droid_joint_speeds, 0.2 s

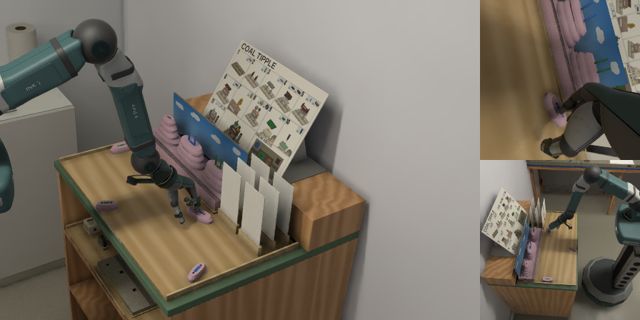R joints 0 57 110 -27 -38, 605 -13 44, 15 -37 -92, 87 48 -5, 35, tips 15 13 124, 14 82 125, 6 44 74. Torso joints 807. Camera -8 -1338 1161, 42 73 -54, 89 -46 7

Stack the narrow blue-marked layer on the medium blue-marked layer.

[-0.05, -0.09, 0.02, -0.04, 0.09, 0.64, 0.000, 0.000, 0.000, 0.000, 0.000, 0.000, 0.000, 0.000, 0.000, 0.000]
